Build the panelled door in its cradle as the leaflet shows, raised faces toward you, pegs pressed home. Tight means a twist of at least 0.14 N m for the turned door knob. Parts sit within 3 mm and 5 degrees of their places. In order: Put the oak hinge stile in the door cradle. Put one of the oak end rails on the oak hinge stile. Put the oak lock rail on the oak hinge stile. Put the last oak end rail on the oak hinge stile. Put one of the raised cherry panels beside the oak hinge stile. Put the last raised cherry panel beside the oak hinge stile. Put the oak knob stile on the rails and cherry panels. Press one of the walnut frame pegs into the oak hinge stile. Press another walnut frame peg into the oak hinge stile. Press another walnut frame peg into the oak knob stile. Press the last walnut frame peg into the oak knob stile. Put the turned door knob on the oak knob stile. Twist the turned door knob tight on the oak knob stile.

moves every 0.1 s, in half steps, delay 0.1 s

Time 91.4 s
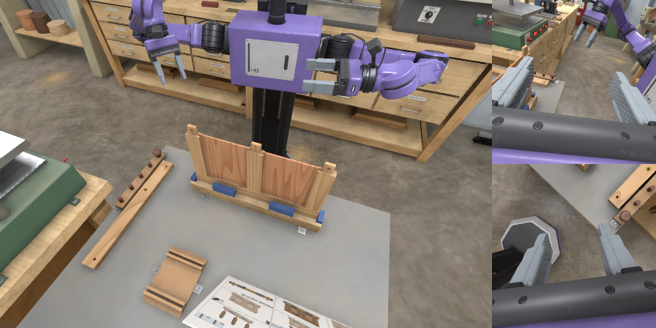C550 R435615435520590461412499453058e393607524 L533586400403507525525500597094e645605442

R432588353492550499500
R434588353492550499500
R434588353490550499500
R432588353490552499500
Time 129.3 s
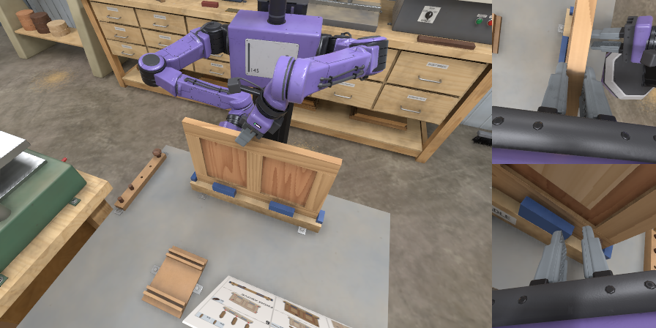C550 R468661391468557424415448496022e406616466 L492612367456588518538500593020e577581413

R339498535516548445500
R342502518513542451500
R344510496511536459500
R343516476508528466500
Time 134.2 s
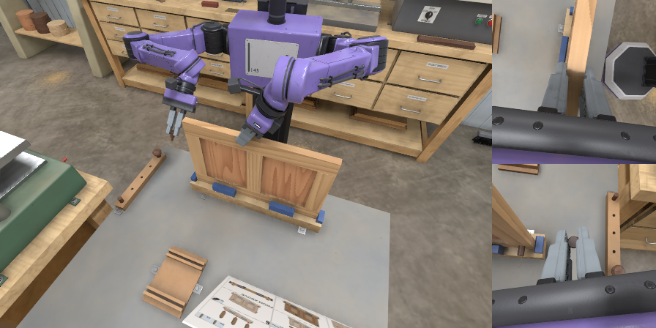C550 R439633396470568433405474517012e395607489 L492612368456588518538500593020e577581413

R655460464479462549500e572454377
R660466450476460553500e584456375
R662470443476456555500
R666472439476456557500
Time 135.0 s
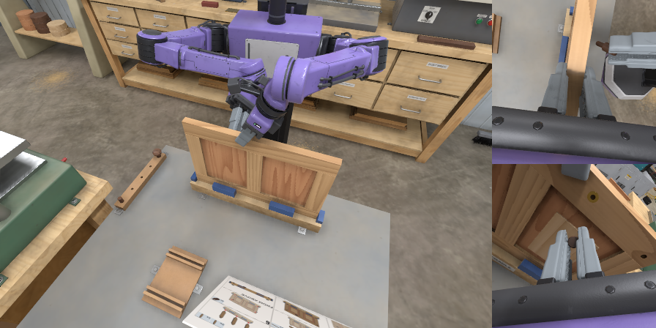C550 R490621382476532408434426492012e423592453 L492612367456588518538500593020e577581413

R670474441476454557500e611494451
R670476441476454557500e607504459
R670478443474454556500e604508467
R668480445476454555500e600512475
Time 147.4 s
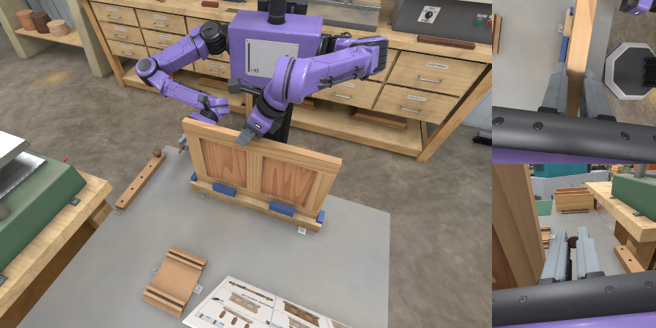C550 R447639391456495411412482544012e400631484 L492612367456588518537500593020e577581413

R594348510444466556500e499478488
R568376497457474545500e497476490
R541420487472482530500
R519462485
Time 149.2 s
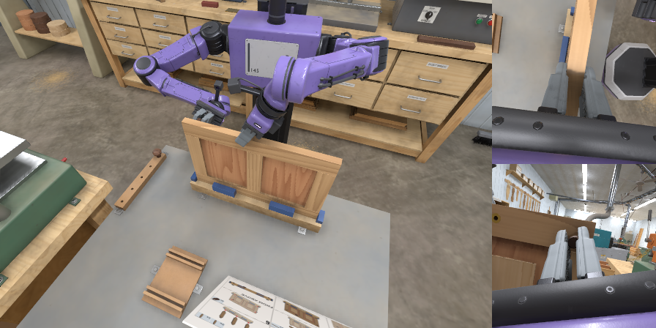C550 R461614388482456412413466536012e400628480 L492612367456588517537500593020e577581413

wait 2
R498500496
R497500492
R495500486
R493500480
R492500475
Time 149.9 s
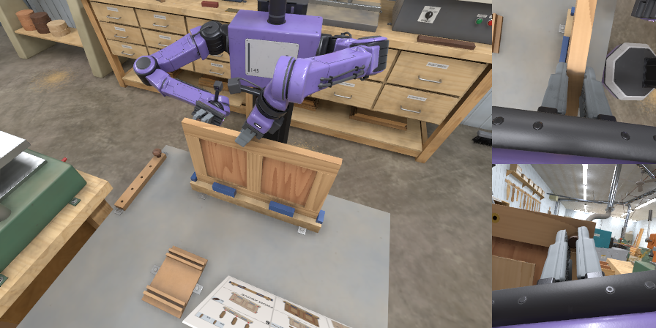C550 R460614387482456412413466535012e400628479 L492612367455588517537501593020e577581413

R490500475
R490502475
R491502477
hold
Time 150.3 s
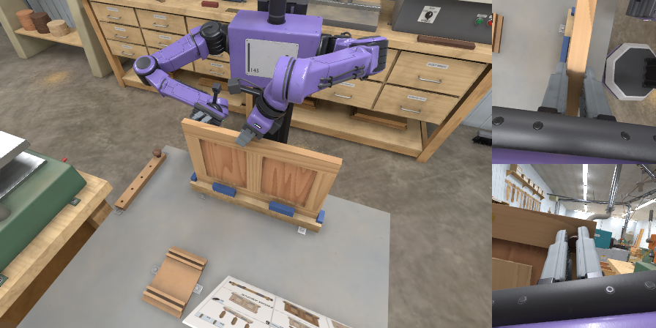C550 R460614385482455412413466535012e400627479 L492612367455588517537501593020e577581413

hold
R496500494
R500500500
R501500508
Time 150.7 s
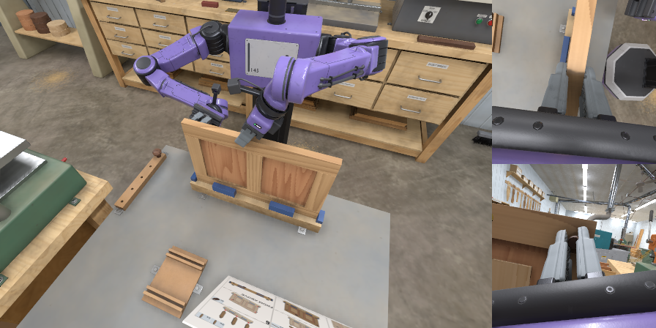C550 R459614384482455413413466535012e401627479 L492612367455588517537501593020e577581413

R505500512
R505500512
hold
hold
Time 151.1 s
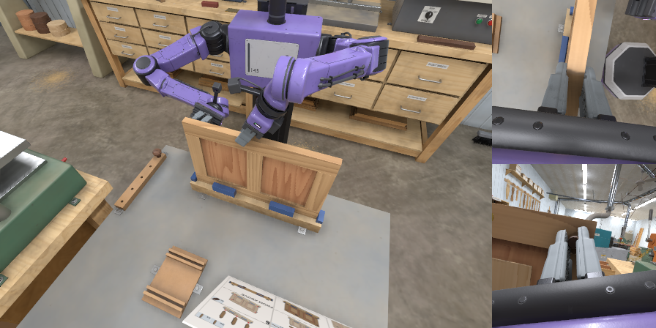C550 R460614385481456412413466536012e400627479 L492612368456588518538500593020e577581413

hold
R502502502500500500510
hold
hold
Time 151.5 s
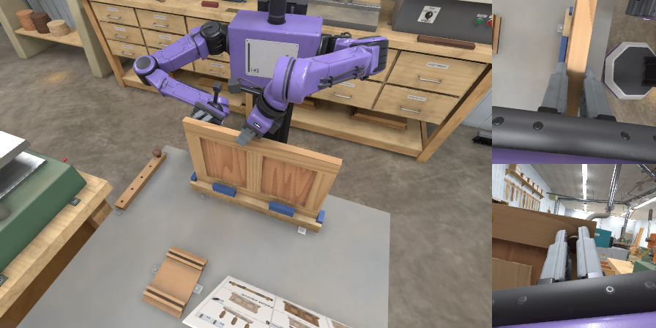C550 R460614386481456412413466536022e400627479 L492612367456588518537500593020e577581413

hold
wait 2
R505502520
R505510538504500498500
R497536544521504489500
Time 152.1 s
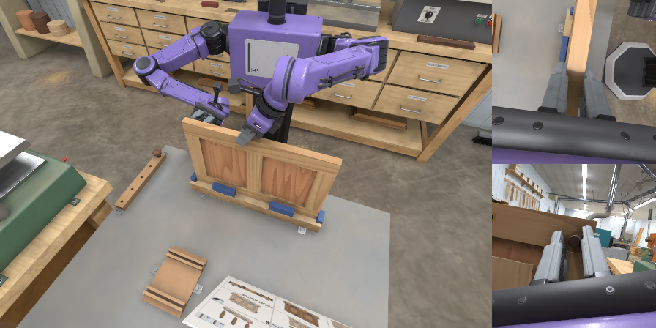C550 R460615386481456412413466536022e400627479 L492612367456588518537500593020e577581413

R482564533540508479500
R467592518558512470500e490502523
R455608507569514464500e488494523
R445612506575516461500e486488527
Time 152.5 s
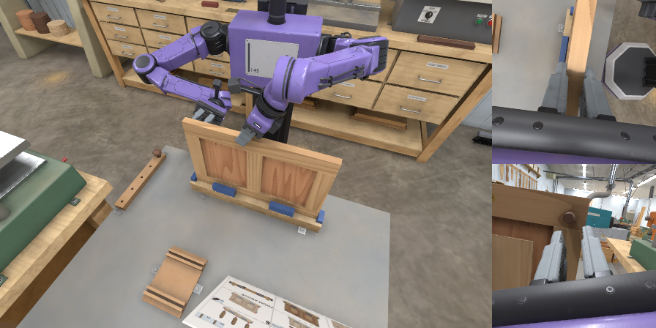C550 R458623392475473407411468533022e399628483 L492612367456588517537500593020e577581413

R439608510577516459533e484478531
R433596520579516459500e479470541
R426588527579516459500
R417576537581516457500
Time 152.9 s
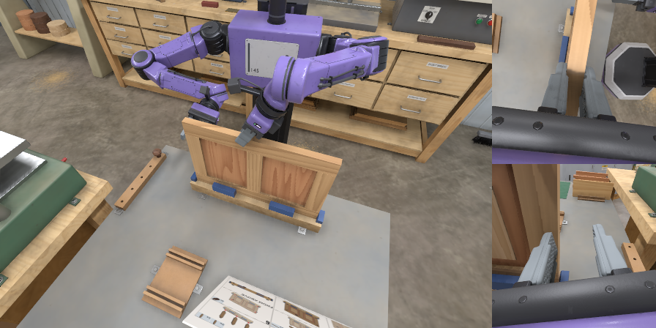C550 R449640393466519408407475529056e396625488 L492612367456588518537500593020e577581413

R411566542579516457500
R409558546579516457500
R406552550579516457500
R408550552579516457500
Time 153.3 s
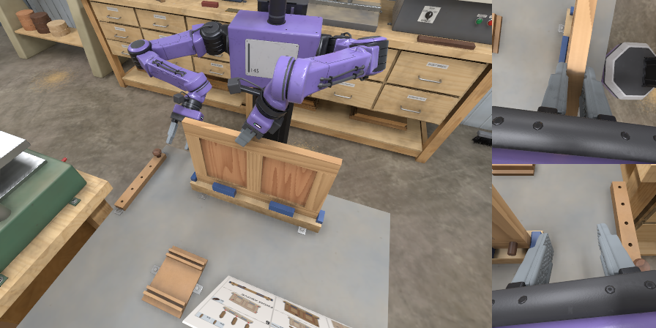C550 R435652399468563429405485529055e393619498 L492612367456588517537500593020e577581413

R408546552579514457500
R410544554579514457500
R414540552577514457500
R429532545565514464500
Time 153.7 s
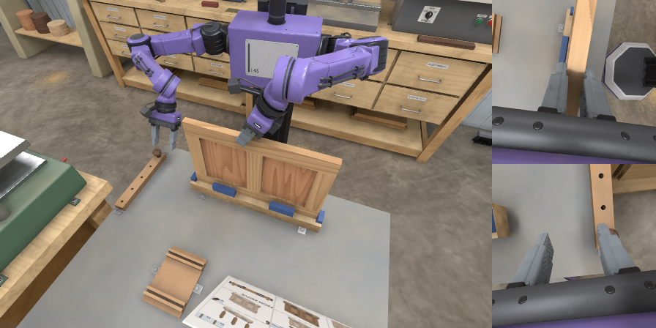C550 R419660408482593467406494532055e392615501 L492612367456588517537500593020e577581413

R446522534550510471500
R468512522531506484500
R485506511
hold
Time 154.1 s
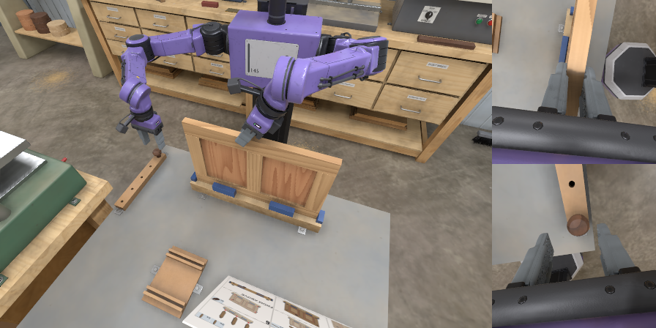C550 R409664414499600498407500537055e392614497 L492612367456588518537500593020e577581413

hold
hold
R500518500e500512504
R500538500e502520500
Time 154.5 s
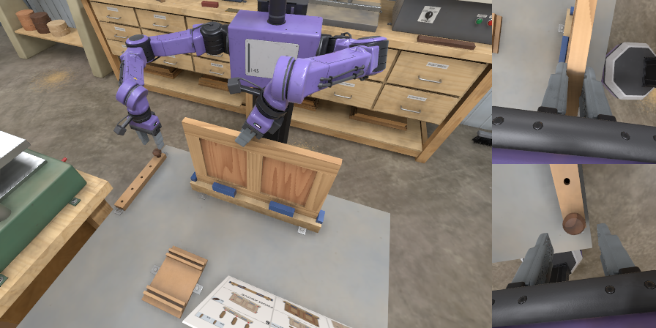C550 R409665415500600500407500538055e393614497 L492612367456588518537500593020e577581413

R500558500
R500564500
R500556502
R500538502
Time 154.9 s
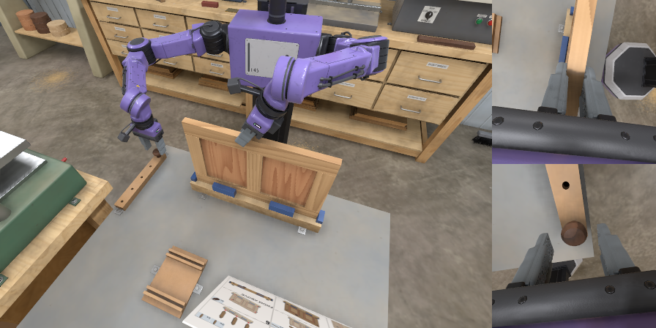C550 R409674415500600501407500538055e393617497 L492612367456588518537500593020e577581413

R500520502
R500508500
hold
hold
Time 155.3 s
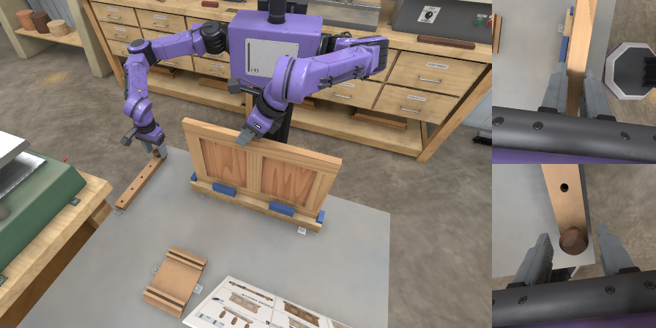C550 R409677415500600500407500538055e393619497 L492612367456588518537500593020e577581413

hold
R500500500500500500460
R500500500500500500460
R500500500500500500460
R500500500500500500490
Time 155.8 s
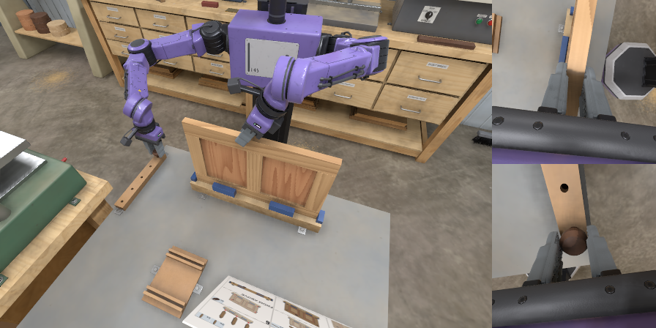C550 R409677415500600500407500538032e393619497 L492612367456588518537500593020e577581413

R500488500500500500490
R500470500500500500490
R508444499498498504500
R520418497495492510500
R547404491493482522500
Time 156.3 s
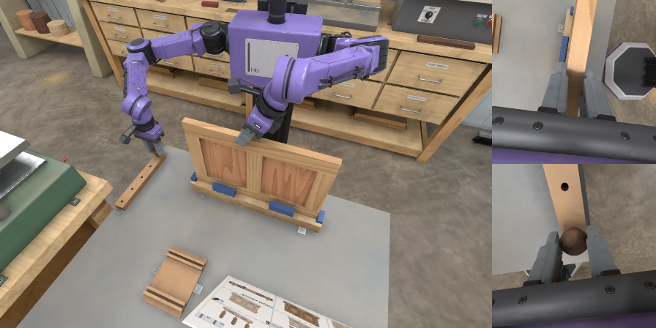C550 R409674415499600500407499537032e393618497 L492612367456588518537500593020e577581413

R577400483487468539500
R606404477484456553500
R624406472480450563500
R628408470477446569500
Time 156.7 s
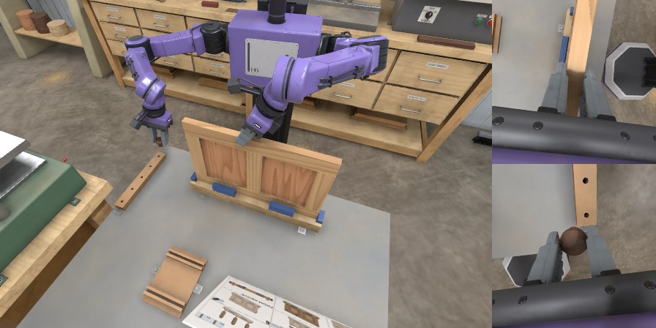C550 R419658412482598493404485524032e394613492 L492612367456588518537500593020e577581413

R626412468475442573500
R618420468475438578500
R611428465472434582500e570414406
R605434465472432586500e578412417
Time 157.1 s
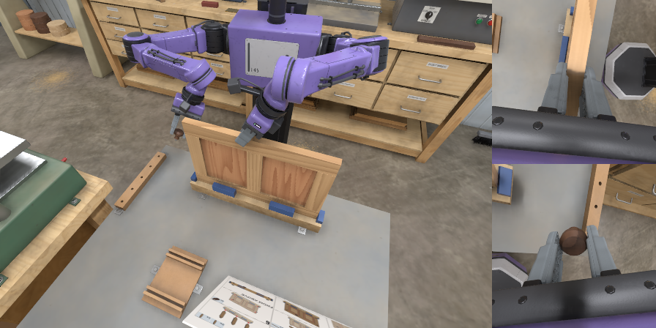C550 R439644407452582470414449499032e400602476 L492612367456588518537500593020e577581413

R601440465470428588500e587410430
R599442464470426590500e592408442
R600446467470426592500e595408452
R598448468478428593500
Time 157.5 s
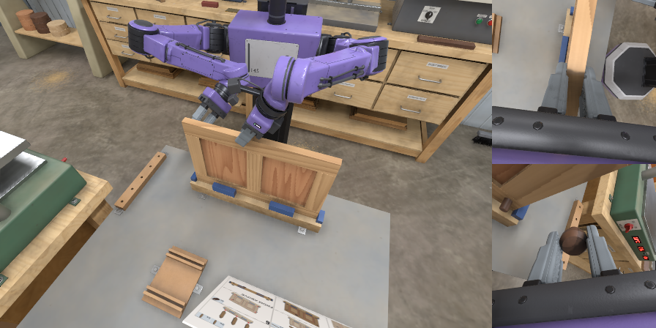C550 R456634401438546437453413483032e414587463 L492612367456588518537500593020e577581413

R594452472488434597500
R582456475503444602500
R570464477517458607500
R556470478532472614500
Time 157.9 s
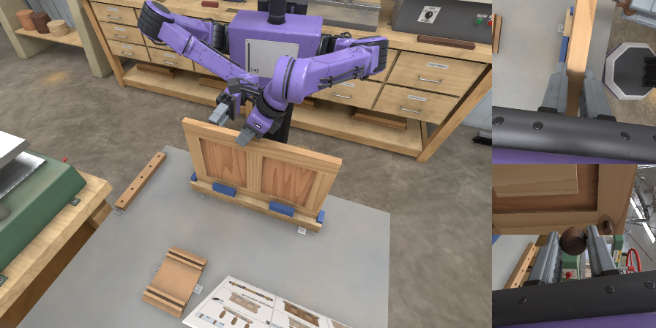C550 R471626396453509412512402484032e429573458 L492612367456588518537500593020e577581413

R542476479542484621500e569442515
R533478480550492626500e567446518
R529480480552498628500e569448523
R527478480554500630500e574450527
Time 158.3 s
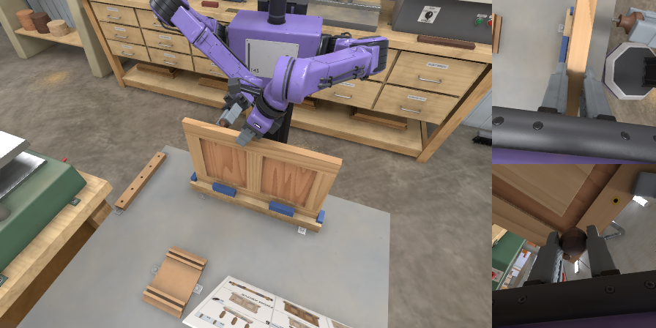C550 R479621392462499407571436471032e442563460 L492612367456588518537500593020e577581413

R527480480554500630500e576452531
R527478482554500630500e576456533
R527480482552500630500e578462533
R527480480552500630500e578466535
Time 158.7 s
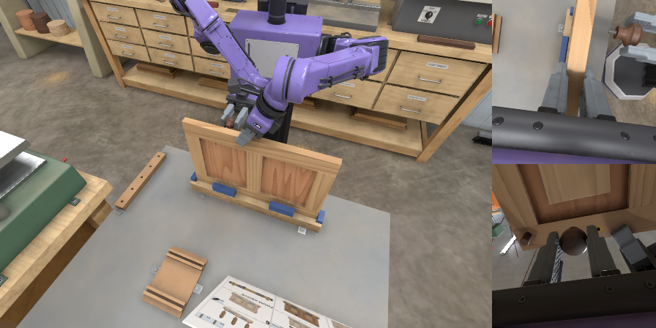C550 R483618389463500407592510463032e454555464 L492612367456588518537500593020e577581413

R527480480551500632500e580472537
R525478480552500628500e570478535
R523480480548500621500e549488523
R518484477540500597500e531494514
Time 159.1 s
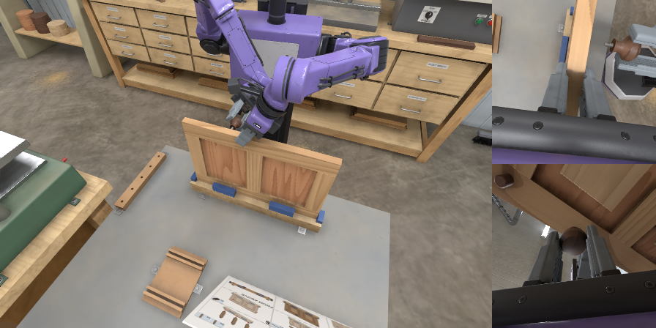C550 R488615385463500407559577476032e467550470 L492612367456588518537500593020e577581413

R506490474524500562500e516502501
R499496478
hold
hold
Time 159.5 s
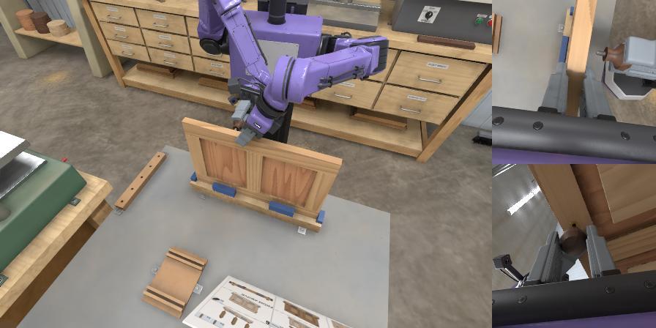C550 R489613381462500407520598492032e471549471 L492612367456588517537500593020e577581413

hold
hold
R498500498
R496500494
R495500490
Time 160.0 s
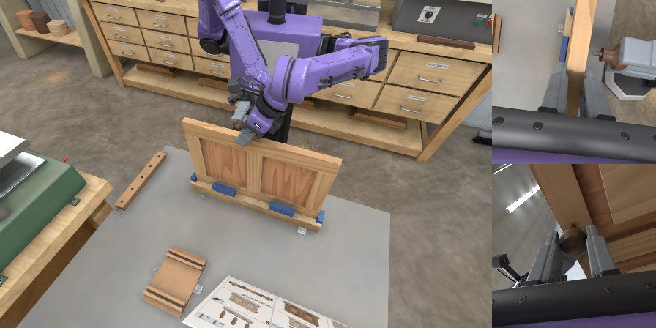C550 R489613380463500407519598492032e471550471 L492612367456588518537500593020e577581413

R495500486
R493500484
R493500482
R493500484
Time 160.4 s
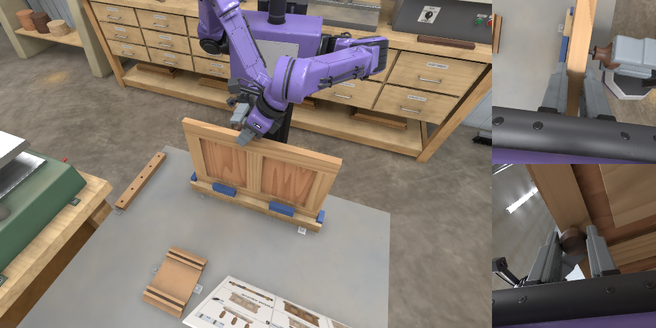C550 R488613378463500407520598492032e470550470 L492612367456588518537500593020e577581413

R495498488
hold
hold
hold
R498500496483500455500
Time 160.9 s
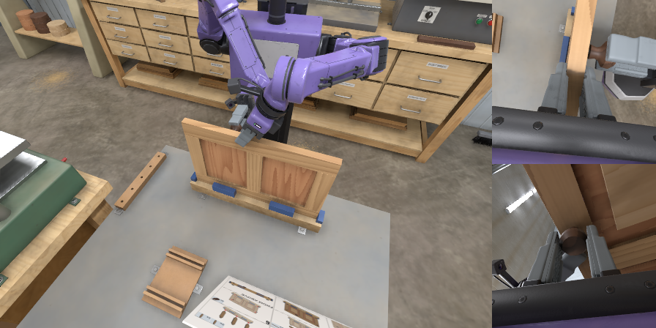C550 R488613377463500407520598492032e470551469 L492612367456588517537501593020e577581413

R498500496464500407500
R498500496449500368500e423532459
R498500496444500354500
R498500496442500350500
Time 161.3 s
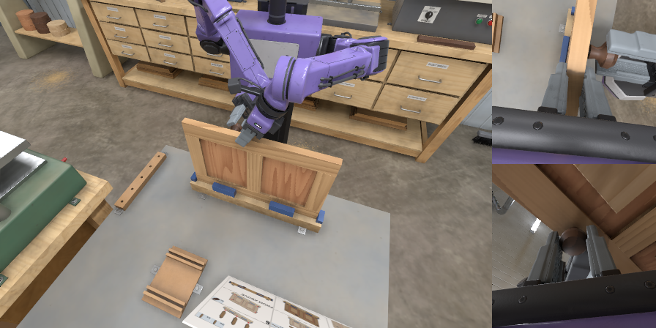C550 R488613377463500407561575475032e464553466 L492612367456588517537501593020e577581413

R498500496442500350500e417552456
R498500496442500350500
R498500496442500350500
R496498496442500350500e428568463
